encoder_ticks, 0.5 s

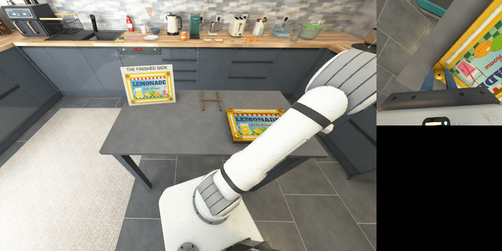R joints 78 31 95 0 54 165, 178 -547 54, 0 0 -100, 89 46 0, 26. Torso joints 448. Base. Head -18 50. Camera -3 126 595, 61 -20 -77, -31 -95 0
2934,2399,3127,2050,2668,3924,26,448,0,0,2048,1845,2618

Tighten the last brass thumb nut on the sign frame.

2934,2396,3129,2048,2665,3925,41,448,0,0,2048,1846,2618
